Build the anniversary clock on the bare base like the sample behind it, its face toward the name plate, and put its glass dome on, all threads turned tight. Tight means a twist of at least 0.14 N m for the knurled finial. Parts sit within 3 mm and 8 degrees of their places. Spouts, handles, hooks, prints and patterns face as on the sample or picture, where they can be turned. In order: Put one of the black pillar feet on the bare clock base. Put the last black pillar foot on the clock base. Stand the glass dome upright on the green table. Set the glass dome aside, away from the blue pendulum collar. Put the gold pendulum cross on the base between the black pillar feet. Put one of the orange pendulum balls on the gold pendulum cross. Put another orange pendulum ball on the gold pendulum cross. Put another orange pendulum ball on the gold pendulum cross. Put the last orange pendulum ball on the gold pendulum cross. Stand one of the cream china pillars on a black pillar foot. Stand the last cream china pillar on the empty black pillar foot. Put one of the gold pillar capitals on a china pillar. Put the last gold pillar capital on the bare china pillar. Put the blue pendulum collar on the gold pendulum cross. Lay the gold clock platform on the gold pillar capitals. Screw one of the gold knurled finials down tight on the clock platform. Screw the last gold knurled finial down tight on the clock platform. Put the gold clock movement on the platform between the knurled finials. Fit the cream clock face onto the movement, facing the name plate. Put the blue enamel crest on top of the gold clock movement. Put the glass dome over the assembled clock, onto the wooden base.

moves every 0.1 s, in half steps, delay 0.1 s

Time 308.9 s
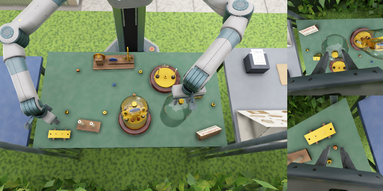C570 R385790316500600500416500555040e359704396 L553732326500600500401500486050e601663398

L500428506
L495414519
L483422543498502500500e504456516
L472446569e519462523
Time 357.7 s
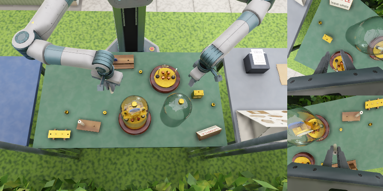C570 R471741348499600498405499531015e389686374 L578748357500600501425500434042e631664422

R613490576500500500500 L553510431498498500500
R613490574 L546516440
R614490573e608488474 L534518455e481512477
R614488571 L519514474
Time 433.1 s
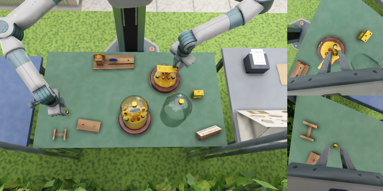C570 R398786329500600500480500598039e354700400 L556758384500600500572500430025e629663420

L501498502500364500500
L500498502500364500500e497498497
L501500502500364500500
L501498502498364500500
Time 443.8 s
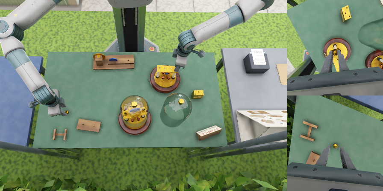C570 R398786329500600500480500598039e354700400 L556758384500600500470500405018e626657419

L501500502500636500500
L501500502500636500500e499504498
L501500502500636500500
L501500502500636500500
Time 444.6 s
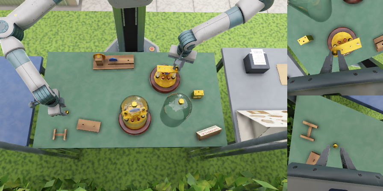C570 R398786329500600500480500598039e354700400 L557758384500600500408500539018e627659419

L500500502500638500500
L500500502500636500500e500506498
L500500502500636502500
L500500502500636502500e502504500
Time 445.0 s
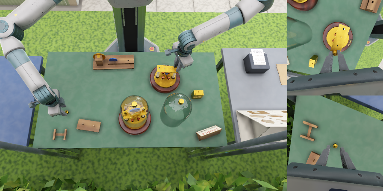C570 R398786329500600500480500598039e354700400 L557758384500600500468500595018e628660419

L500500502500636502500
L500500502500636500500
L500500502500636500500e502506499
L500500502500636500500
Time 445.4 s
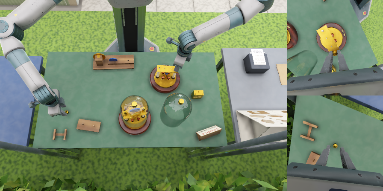C570 R398786329500600500480500598039e354700400 L557758384500600500548500588018e628661420

L500500502500636502500e502502500
L500500502500638502500
L500500502500638502500
L501500502500636500500e500506498
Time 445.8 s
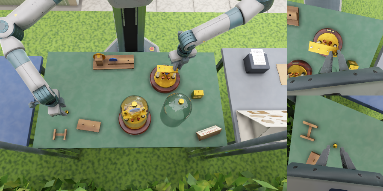C570 R398786329500600500480500598039e354700400 L557758384500600500597500523018e628661420

L501500502500636500500
L501500502500636502500e502502500
L501500502500630502500
L501500502500590500500
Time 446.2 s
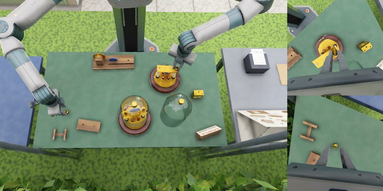C570 R398786329500600500480500598039e354700400 L556758384500600500576500435018e629662420

L501500502500546500500
hold
hold
hold
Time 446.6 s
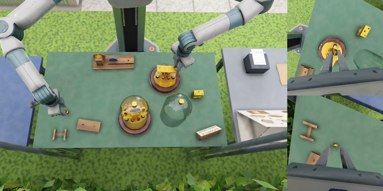C570 R398786329500600500480500598039e354700400 L556758384500600500553500415018e629663420

L501498502500500500510
L501498502500500500507
hold
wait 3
L501498502500492500500
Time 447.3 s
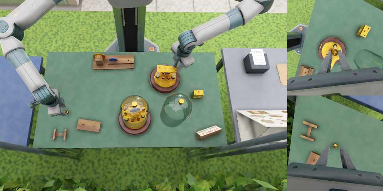C570 R398786329500600500480500598039e354700400 L557758384500600500553500415025e629663420

L500498502500454500500
L500498502500410500500e497496497
L501498502500378500500
L501498502498368500500
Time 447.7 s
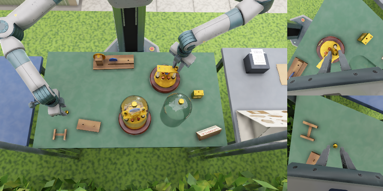C570 R398786329500600500480500598039e354700400 L556758384500600501578501438025e629663420

L501498502498364500500e500496500
L501500502500364500500
L500498502500364500500e497494497
L500500502500364500500
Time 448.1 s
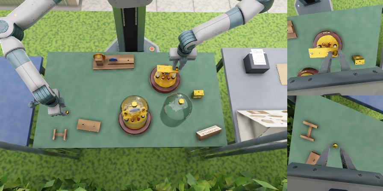C570 R398786329500600500480500598039e354700400 L557758384500600500599500515025e629662420

L500498502500364500500e495494497
L501498502500364500500
L501498502500366500500e495492497
L501500502500366500500
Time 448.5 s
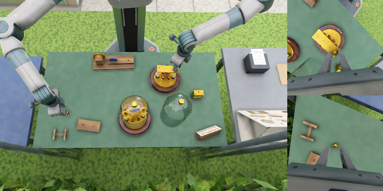C570 R398786329500600500480500598039e354700400 L556758384500600500555500583025e628661420

L501500502500366500500
L501498502500364500500e497496497
L501498502500364500500
L501498502500364500500e495492497
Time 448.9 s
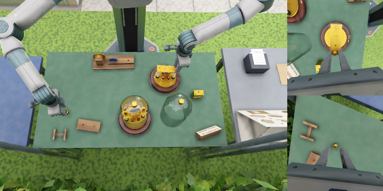C570 R398786329500600500480500598039e354700400 L556758384500600500476500597025e628660420

L501498502500364500500
L501498502500364500500
L501498502500364500500e495496497
L500500502500364500500
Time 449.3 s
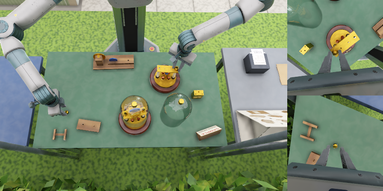C570 R398786329500600500480500598039e354700400 L557758384500600500412500548025e628659419

L500498502500366500500e495492497
L501500502500366500500
L501498502500366500500e497494497
L501498502500364500500
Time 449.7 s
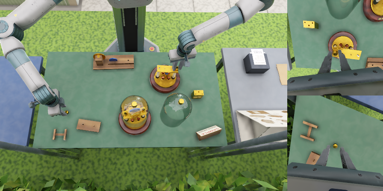C570 R398786329500600500480500598039e354700400 L556758384500600500405500468025e627658419

L501498502500364500500e495492497
L501500502500364500500
L500498502500364500500
L499500504500372502500e496496499
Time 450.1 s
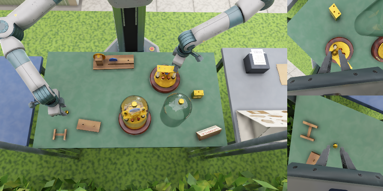C570 R398786329500600500480500598039e354700400 L557758384500600501460501408025e626657419

L501504504500410502500
L501506502
L501506502
hold
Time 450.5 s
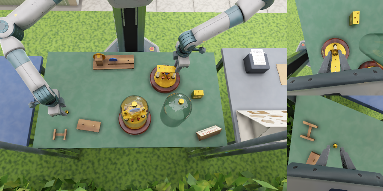C570 R398786329500600500480500598039e354700400 L556759384499600500509500400025e626656419

hold
hold
R501512502 L501498502498544500474
R501528502 L501498502498588500500
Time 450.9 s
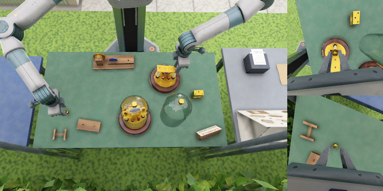C570 R398786329500600500480500598039e354700400 L556759384499600500508500400025e626656419

R501544504 L501498502500622500500e497506495
R501548502 L501498502500630500500
R501540502 L500498500500630500500
R501528502 L500498502498630500500e500506498
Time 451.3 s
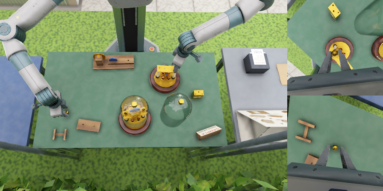C570 R398794329500600500480500598039e355702400 L556759384500600500441500419024e627657419

R501512502 L501500502498630500500
L501500502498632500500
L501500502500632500500e499504498
R501496502500500500460 L501500502500630500500
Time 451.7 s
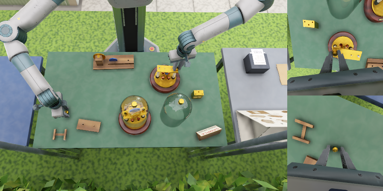C570 R398796329500600500480500598039e356704400 L556759384500600500401500486019e627659419

L500498502500630500500
L500498502500630500500e497508495
L500498502500632500500
L500498502500632500500e500500498
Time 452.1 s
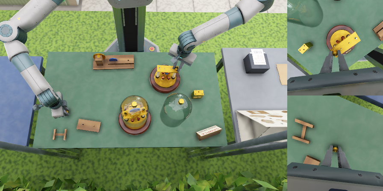C570 R398796330500600500480500598018e356704400 L557759384500600500421500561019e627659419

L500498502498630500500
L500498502498630500500
L500498502500630500500e500506498
L500498502500632500500
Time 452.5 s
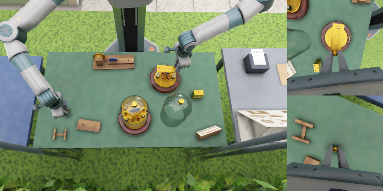C570 R398796330500600500480500598018e356704400 L557759384500600500489500599019e628660419

L500498502500632500500e500504498
L501498502500632502500
L501498502500632502500e500504500
L501500502500632502500
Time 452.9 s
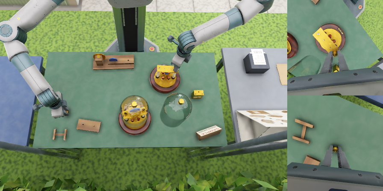C570 R398796330500600500480500598018e356704400 L556759384500600500563500577019e628661419

L500500502498632500500
L500500502498624500500e500502498
L500498502500588500500
hold
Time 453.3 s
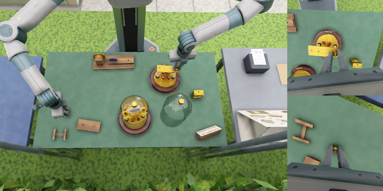C570 R398796330500600500480500598018e356704400 L556759384500600500599500511019e628662419

L500498502500514500500
hold
hold
L500498502500502502510
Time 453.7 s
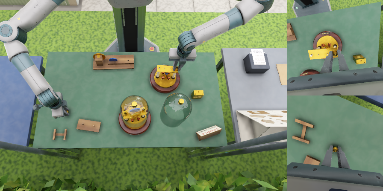C570 R398796330500600500480500598018e356704400 L556759384500600500600500500019e628661419

L500498502500500502507
hold
L501500502500500500500
R501496502 L501498502
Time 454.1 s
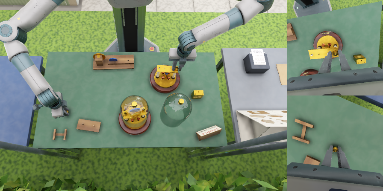C570 R398796330500600500480500598018e356704400 L556759384499600500600501499026e628661419

R505484503500498502500 L501486502
R514472510500494502500 L502468500
R539458525500486500500e499478496 L504446493500494500500
R564452541500478500500 L505434481500488500500
R586450553500470500500 L505440458500478500500
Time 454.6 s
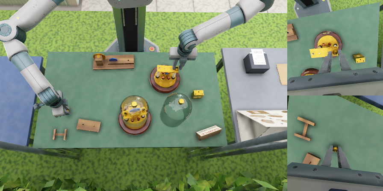C570 R402792332500600500475500597018e355701400 L557753383500600500600500501026e628657421

R597456558500466500500 L510456437500470500500
R601460559502460500500 L519470426500462500500e481486485
R601464557502458499500 L531476427500458500526e486486490
R597464556502456500500 L544476441498456500500e494490499
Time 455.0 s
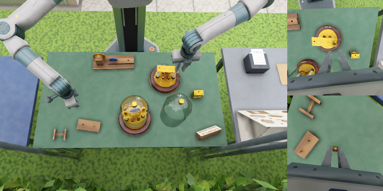C570 R417785340499600499458500591018e356699398 L558746374499600501599501516026e626655420

R596464554500454498500 L553476454498456500500
R592466551500454500500 L558476465498456500500
R592466544500454500500 L561480472498456500500
R589468539502454500500 L561480479498456500500
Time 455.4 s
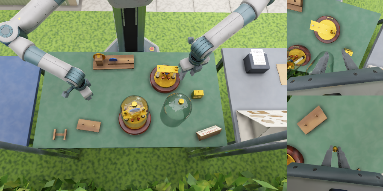C570 R434779349500600499434500575018e361698393 L566742364499600500591501542052e627654421

R588470537502454500500 L562484483500456500500
R585470538500454498500 L562488485500456500500e514498518
R584470536500454500500 L563496487500456498500e513500516
R582470534500454500500 L559508488499456498500e511502513
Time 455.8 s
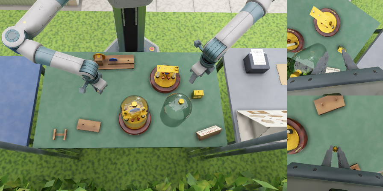C570 R449774356499600500416499554018e370697386 L577739360499600500576501565052e631654425

R582470534500454500500e564484459 L554522489499456498500
R584472534500454498500 L546538489500456500500
R585470532500454498500 L537550493500456500500
R585472532500454500500 L526560496500456500500
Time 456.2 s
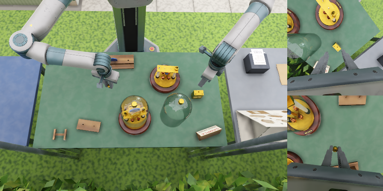C570 R464769362500600499404500528018e381695379 L587742358500600500555500583052e633655428

R585470532500454500500 L519566497498456500500
R585470532500454500500 L511570499498458500500
R587470533500454500500 L506576500500456500500e493530480
R589470533500456500500 L503584503500456500500e493540478
